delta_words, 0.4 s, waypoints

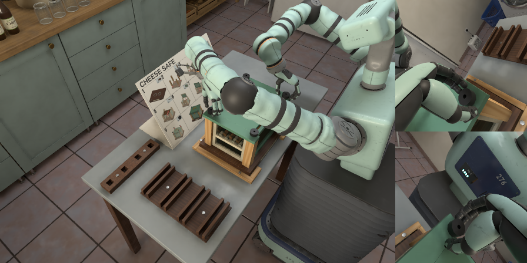R 317 708 789, 1 100 -1, 89 -1 -46, 34, tips 12 16 104, 20 63 105, 6 63 105. L 43 705 711, -1 100 0, -55 -1 84, 34, tips 13 -16 104, 20 -63 105, 5 -63 106. Base. Camera 917, 0 76 65, 100 0 0

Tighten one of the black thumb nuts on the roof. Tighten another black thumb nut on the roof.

R left 1 ccw 1t501500500i500500500m500500500 L left 2 down 1 away 1 tipaway 0 open 1t501500500i500500500m500500500 B500500500
